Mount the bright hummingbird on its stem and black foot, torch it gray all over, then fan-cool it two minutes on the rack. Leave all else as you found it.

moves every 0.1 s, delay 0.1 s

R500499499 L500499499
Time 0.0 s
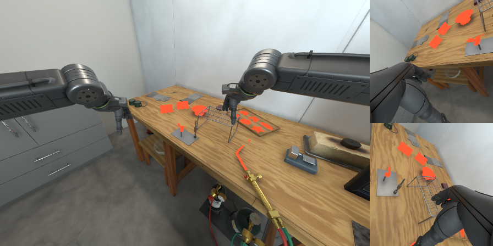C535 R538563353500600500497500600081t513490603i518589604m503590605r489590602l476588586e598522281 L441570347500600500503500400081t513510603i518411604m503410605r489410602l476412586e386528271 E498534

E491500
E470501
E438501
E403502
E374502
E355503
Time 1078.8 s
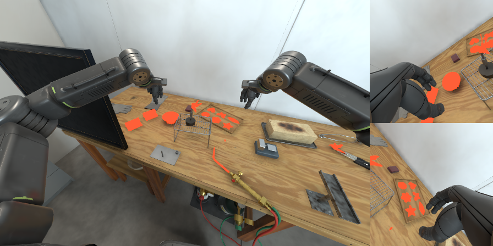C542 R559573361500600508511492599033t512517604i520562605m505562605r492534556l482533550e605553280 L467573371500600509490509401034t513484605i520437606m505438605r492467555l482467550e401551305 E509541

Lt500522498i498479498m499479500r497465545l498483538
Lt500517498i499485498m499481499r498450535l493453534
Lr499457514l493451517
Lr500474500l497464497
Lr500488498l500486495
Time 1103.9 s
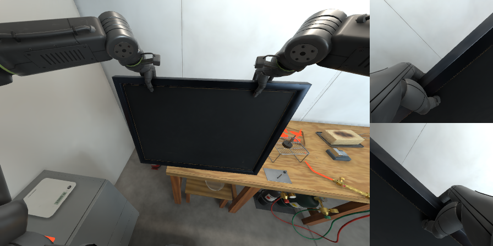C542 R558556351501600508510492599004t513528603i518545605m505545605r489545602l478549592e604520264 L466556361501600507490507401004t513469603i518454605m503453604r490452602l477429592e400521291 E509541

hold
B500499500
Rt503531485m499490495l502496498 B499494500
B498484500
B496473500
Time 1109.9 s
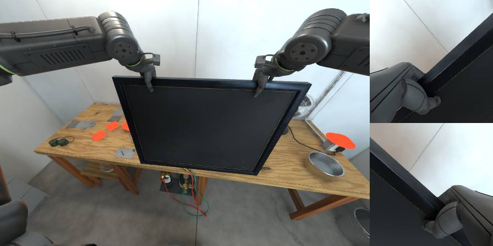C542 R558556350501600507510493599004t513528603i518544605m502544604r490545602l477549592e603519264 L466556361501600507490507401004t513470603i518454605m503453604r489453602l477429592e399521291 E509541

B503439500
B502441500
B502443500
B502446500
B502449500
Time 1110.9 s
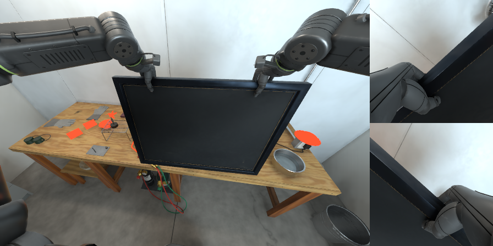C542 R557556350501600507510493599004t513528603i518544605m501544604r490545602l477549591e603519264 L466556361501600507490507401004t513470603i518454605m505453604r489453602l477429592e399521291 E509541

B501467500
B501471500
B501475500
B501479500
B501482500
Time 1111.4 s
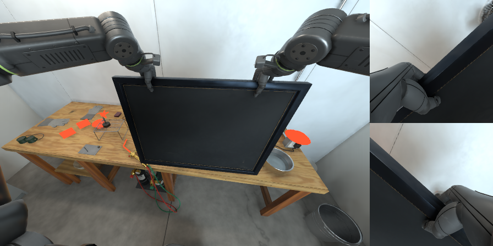C542 R557556350500600507510493599004t513528603i518544605m501544604r490545602l477549591e603519264 L466556361501600507490507401004t513470603i518454605m505453604r489453602l477429592e399521291 E509541

B500486500
B500490500
Rm503488493 B500493500
B501496500
B505497500
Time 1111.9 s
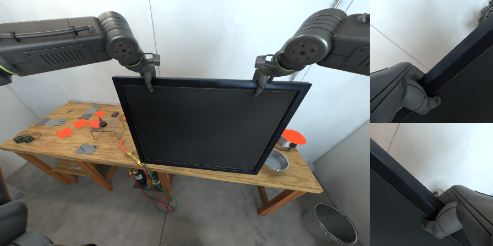C542 R557556350501600507510493599004t513528603i518544605m503544604r490545602l477549591e603519264 L466556361501600507490507401004t513470603i518454605m505453604r489453602l477429592e399521291 E509541

Rt502530486m500490494r500495498l500495499 B513493500
B522487500
B531481500
Rt503531486m503488493r501494497l502493498 B539476499
B545472499
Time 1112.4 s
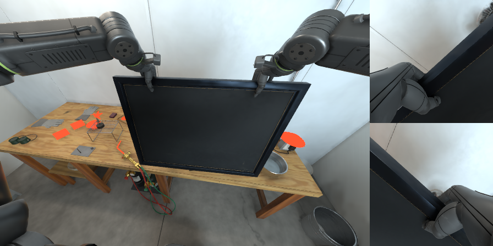C542 R558555352501600507510493599004t512528604i518544605m501544604r489545602l476549592e605520267 L466556362501600507490507401004t513470603i518454605m505454604r489453602l477429592e402522293 E509541

B548470499
B550469500
B551468500
B550469500
R498494495499502500500 B547471499
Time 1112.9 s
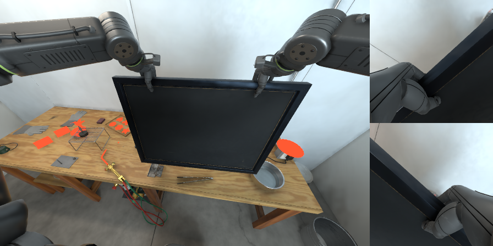C542 R557556350501600508510492599004t512527604i518544605m501544604r490545602l476548592e605519266 L466556361501600507490508401004t513470603i518454605m505453604r489453602l477429592e401521293 E509541

B541475499
B535479500
B527484500
Rt503532485m503487492r501495498 Lt503472486r501509495 B518489500
R495493493 B508494500
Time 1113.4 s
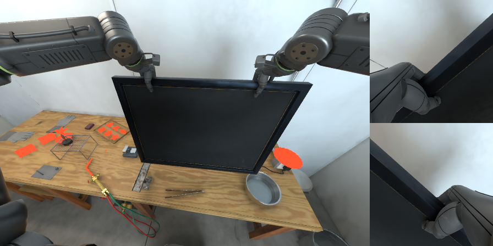C542 R557556350500600507511493599004t512527604i518544605m501544604r490545602l477548592e602519262 L466556360500600507490507401004t513470603i518454605m505453604r489453602l477429592e398521289 E509541

Rm502488493
Rm501490494
Rm500491495
Rm498494497
hold
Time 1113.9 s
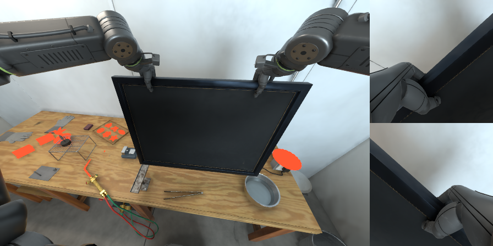C542 R558555350501600507511492599004t512527604i518543605m507544604r490544602l477548592e604519265 L466556361501600508489508401004t513470603i518454605m505454604r489453601l476429592e400522292 E509541

Rm498493496r500495498l502493497
Rt504532485m499491495
hold
Rm501489493
hold
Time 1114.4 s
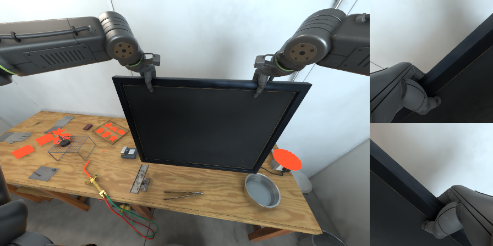C542 R557556350500600507511493599004t512527604i518544605m502544604r490545602l477548591e603519263 L466556361501600507489507401004t513470603i518454605m505454604r489453601l476429592e399521290 E509541

hold
Rm497494497
Rm497495498r501495498l503493498
Rm498494497
R500495499m500491495 L500496499
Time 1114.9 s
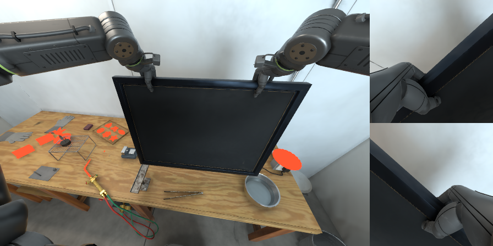C542 R558556351500600507511493599004t512527604i518544605m504544605r490545602l477548592e603519264 L466556361501600507490507401004t513470603i518454605m505454604r489453601l476429592e400521291 E509541

R499496502 L499496502
R499498509 L499498509
R499501516500501500500 L499501516
R500502522 L500503522501499500500
R500503525501501499500 L500504525
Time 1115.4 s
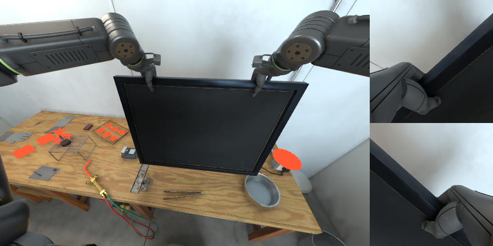C542 R557557355500600507511493599004t512527604i518543605m504544604r490544602l477548592e602520268 L466557365501600507490507401004t513470603i518455605m505454604r489453601l476429592e402522294 E509541

R500503525 L500504525
R500503523502501499500 L500503523502500500500
R500504520 L500504520
R500505519e487506518 L500505518e513505512
R500508517501501500500e487507517 L500509517m499511493r502509495e513506512
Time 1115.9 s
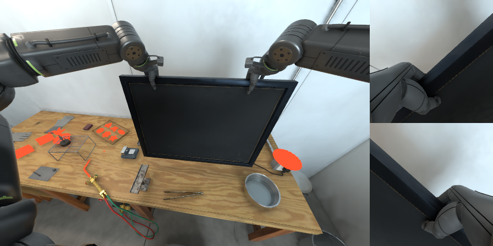C542 R558560365501600509511491599004t512527604i518543605m504544604r490544602l477548592e597522273 L466561375501600509489509401004t513470603i518454605m505454604r489453601l476429592e405525297 E509541

R500512517e488508517 L500512517501499500500e513508512
R500515516t505532485i499481490e489510516 L500515516501499500500e511509512
R500517515e490511516 L500516515e510510510
R500517513501501499500e491511515 L501517513501500500500e511509510
R500517511e491511514 L501517511e510509509
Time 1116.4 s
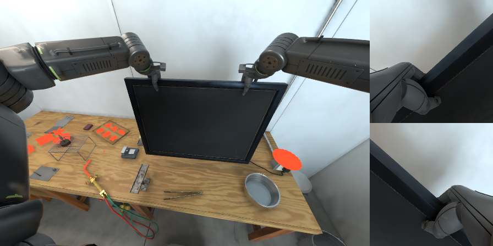C542 R558566372501600510511490599004t512527604i517544605m504544604r490544602l477548592e595525278 L466567382501600510490510401004t513470603i518455605m505454604r489453601l477429592e408527300 E509541

R500515508e492510512 L501516507501500500500e509509509
R500515505e493510511 L500515505e507509507
R500514502e494509509 L500515501e506509507
R500515500e495508508 L500515499e505508506
R500514498e496507506 L500514498e504508506
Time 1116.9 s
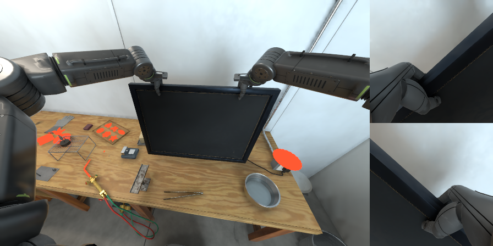C542 R558574377501599511510489599004t512527604i516544605m504544604r490544602l477548592e593529281 L466575387502599511489511401004t513470603i518455605m505454604r489453601l477429592e409531303 E509541

R500514497500502500500e497507506 L500514496e504507505
R500514496e497508506 L500513496e504507505
R500513496e497508506 L500513495e504507505
R500513496e497508506 L500514496e504508505
R499513496e496507506 L500514496e504508505
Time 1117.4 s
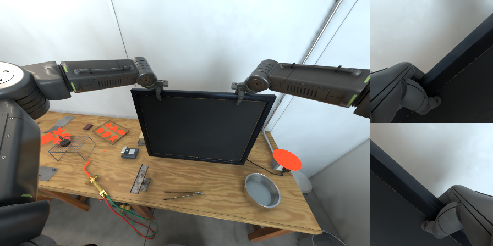C542 R558582377501599511511489599004t512527604i516543605m504544604r490544602l477548592e594532282 L466583387502599511489511401004t513470603i518455605m505454604r489453601l477429592e409533304 E509541

R499512496e496507506 L500511496e504507504
R499508496e496506505 L500508496e505505504
R500504496e496504505 L500503496e506504504
R500499496i500482491m500492496e495502504 Le505502503
Re495501504
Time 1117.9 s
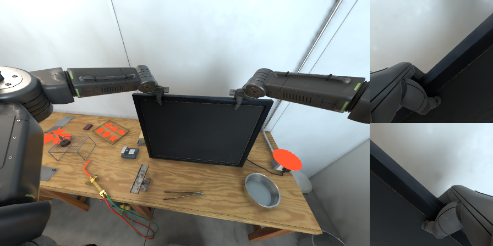C542 R558588377501599511511489599004t512527604i516544605m504544604r490544602l477548592e594534283 L466589388502599511489511401004t513470603i518455605m505454604r489453601l477429592e409536305 E509541

Li498521488r501508496
hold
hold
R499496496 L500496496
R499497496 L500497496
R499499496 L500499496
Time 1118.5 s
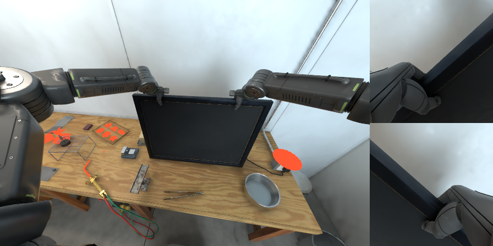C542 R558589377501599511511489599004t512527604i517544605m505544605r490544602l477548592e594534283 L466589388501599511489511401004t513470603i518455605m505454604r489453601l477429592e409536305 E509541

R500500496 L500500496
R500501496 L500502495
R500502496 L500502495
R500502496 L500503495
R500502496e496503504 L500502496
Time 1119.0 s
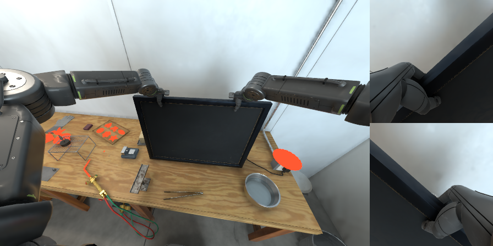C542 R558591377501599511511489599004t512527604i517544605m505544605r490544602l477548592e594535284 L466591388501599511489511401004t513470603i518455605m505454604r489453601l477429592e409537305 E509541

R500502496e496502503 L500502495
R499501495t506532484e496503504 L500501495
R499501493e496502504 L500501493
R499500492499501500500e497502503 L500500492
R499500491498501500500e497500502 L500500491499499500500
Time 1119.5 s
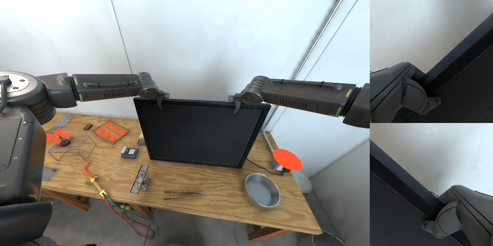C542 R558594377501599511511489599004t512527604i517544605m505544605r490544602l477548592e594536284 L466594387501599511489511401004t513470603i518455605m505454604r489453601l477429592e409538305 E509541

R499499490e497501503 L499499490
R499499490e498501502 L499500490498499501500
R498499491497501500500e497500502 L498501490497500501500
R498499492e497501503 L498501492
Re496500503 L498501493
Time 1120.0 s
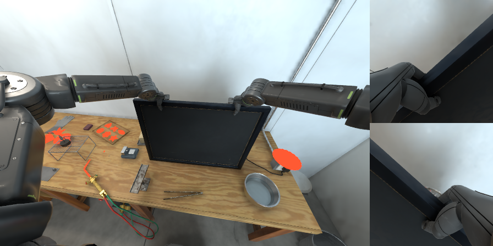C542 R558595375500600510511490599004t512527604i517544605m505544605r490545602l477548592e595537284 L466595385501600510489510401004t513470603i518455605m505454603r489453601l477429592e408538306 E509541

R497497495 L498501494498499500500
hold
L497501497
hold
hold
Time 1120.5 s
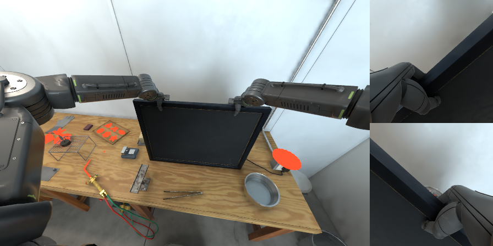C542 R558595375500600509510491599004t512527604i517544605m505544605r490545602l477548592e595537284 L466595385501600509490509401003t513470603i518455605m505454603r489453601l477429592e407538306 E509541

hold
R495497497498502499500
hold
hold
hold
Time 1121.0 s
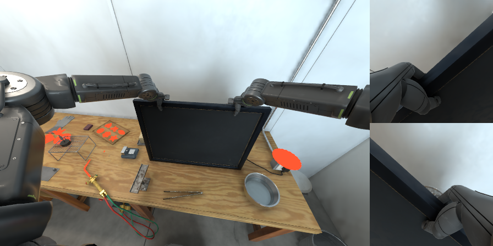C542 R557595375501600509511491599004t512527603i517544605m505544605r490545602l477548592e594536284 L466595385501600509490509401003t513470603i518455605m505454603r489453601l476429592e407538306 E509541

R498499499500500500500t505525490i500486493m499494496r500495498l502496499 L499502499500500500500t502478491i498517492m500508496r501506497
R500498499t502509498i500495498m500498499r500498499l501498499 L501500500t501492498i499506498m500503499r501502499
R500498499500500500500t500499500i501501500m500501500r500501500l500501500 Lt500501500i500499500m500499500r500499500
Ri501501500r500502500l500501500 L501500501t500501500i499499500m500499500r500499500l501501500
Rt500499500i500502500m501502500r500502500l500502500 Lt500501500i500498500m500498500r499498500l500497500
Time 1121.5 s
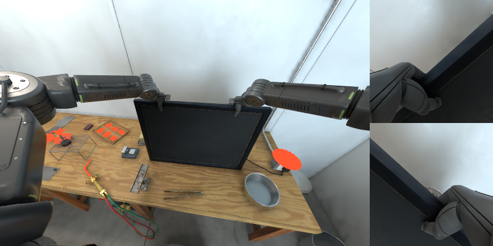C542 R558595375500600510510490599008t512524604i517545605m505545605r490545602l477549592e596537285 L467595386501600509489509401007t513473604i518453605m505453604r489452601l477429592e409538307 E509541

R500499499t501499500i500502500m501503500r500503500l500502500 Lt500501500i500497500m500497500r500497500
Rt501496500i500507500m501507500r501507500l500505500 Lt500504500i500492500m500493501r500492500l500494498
R500500499500500500500t501489500i500515500m499513500r501512500l501510500 Lt500512500i500485500m500487501r499488501l501495498
Rt500484500i500517501m500516501r500516500l499516500 Lt500520500i500482500m499485501r499484501l500491496
Rt500483500i501519500m499517500r500518500l499519500 Lt500520500i500481500m499484501r500482501
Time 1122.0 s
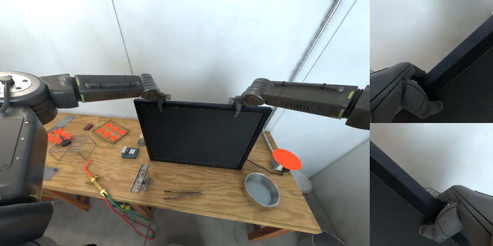C542 R558595375500600509510491599027t513517604i517556605m505556605r490556602l477558592e595537285 L467595386501600508490509401027t513482604i518442605m505442605r489442602l477424591e410538307 E509541

Rt500487500i501516500m499517500l500515499 Lt500512500i500486500m499485500l500493497
Rt500494500r500512500 Lr501491500l501496498
R501500498t500499500m499506500l501504499 L499498497l500494497
R501501499
Lr500499500
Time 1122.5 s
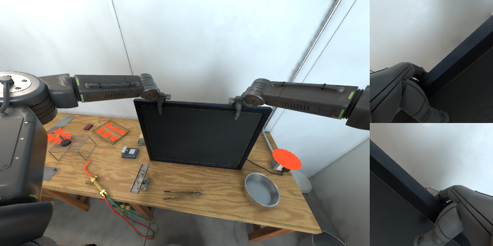C542 R558595375500600509510491599060t512502604i518575606m504575605r490576602l477577591e596537285 L467595386501600509490509401060t513497604i518425605m504425605r489425602l477414587e410538307 E509541

Ll500499500
Ll500501501
Ll500502501
Ll500503502
Ll500503502
R500496498 L500496498l500502501
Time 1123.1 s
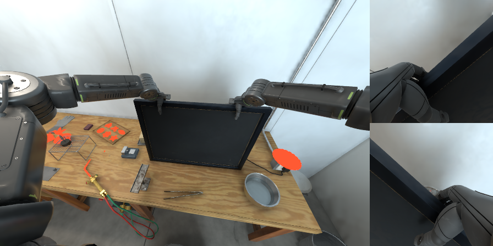C542 R559596375500600509510491599060t512503604i518575605m504575605r490576602l477578591e596537285 L467595386501600509490509401060t513497604i518425605m504425605r489424602l477416588e409538307 E509541

R500489499 L500490498l500503501
R500479499 L500480499l500503501e503490498
R500469499 L500469499l500503502
R500463497501499500500e497484496 L500462497l500504502
R499460493 L500459494l500503501
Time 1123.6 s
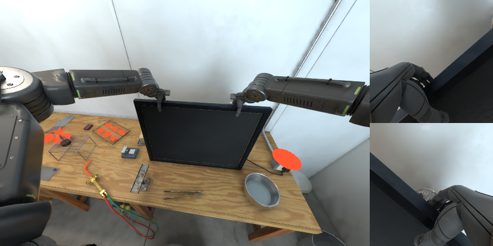C542 R559589376500600509510491599060t512503604i518575605m504575605r490576602l477578591e596535284 L467589386501600508490509401060t513497604i518425605m504425605r489424602l477420590e410536306 E509541

R498465480502499500500 L498465482502500500500
R496476461504500499500 L496475464504500499500
R494485444507500499500 L494485446507499499500e468492474
R493492433508500499500 L493491433508500499500e463496470
R493498437506502502500 L495497436506498497500e468500474
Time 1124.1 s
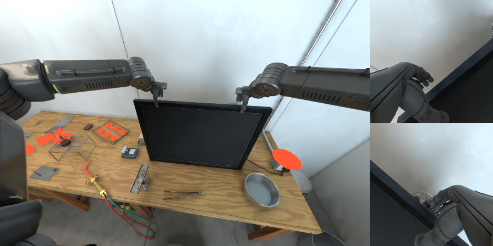C542 R558579365501599515510485598060t512503604i518575605m504575605r490576602l477578591e600529276 L466579375501599513490513401060t513497604i518425605m504424605r489424602l477426592e404531300 E509541

R495506452502506507500 L500505450501495493500e479504484
R498514471498510513500 L505514469495491489500
R500521486495512516500 L509520484491488486500
R501523494493513518500 L511523492489486485500
R501523496492514519500 L512523494489486484500
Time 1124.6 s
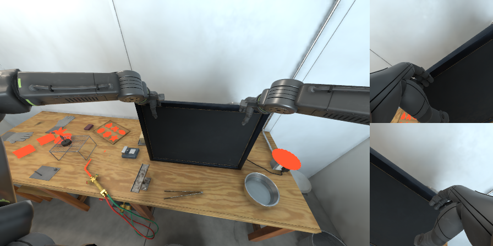C542 R556583351491598516521486597060t512503604i518575605m504575605r490576602l477578591e609531268 L467582361511599513501513401060t513497604i518425605m504424605r489424602l477426592e396532295 E509541

R501522494492515519500 L512522492489485483500
R500521493493515519500e504512501 L512522492489486483500
R500522493493515519500 L512522492489485483500
R500523495493514519500 L512523494489486483500
R501524496493514519500 L512524495489485483500
